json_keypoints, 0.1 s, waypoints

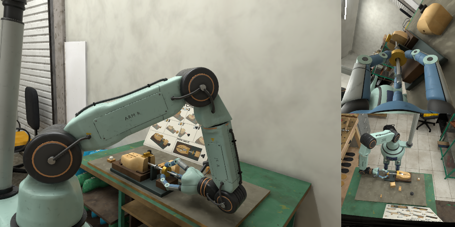R 365 -18 81, 1 100 -4, 0 -4 -100, 33, tips 0 -25 146, 22 12 146, -20 11 146. Base. Camera -269 -555 465, 75 64 -20, 66 -75 5
{"arm": {"points": [363.8, -138.0, 85.3, 364.6, -17.1, 107.4, 364.5, -19.0, 54.6], "thumb": [0.0, -25.1, 146.4], "index": [22.4, 12.1, 146.1], "middle": [-19.8, 10.9, 145.7]}, "base": [0.0, 0.0, 0.000]}

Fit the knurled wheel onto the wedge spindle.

{"arm": {"points": [365.2, -111.0, 86.9, 365.0, 9.8, 100.4, 364.9, 7.9, 61.6], "thumb": [0.0, -15.3, 142.7], "index": [12.1, 3.5, 141.1], "middle": [-9.9, 1.3, 140.0]}, "base": [0.4, 0.4, 0.000]}
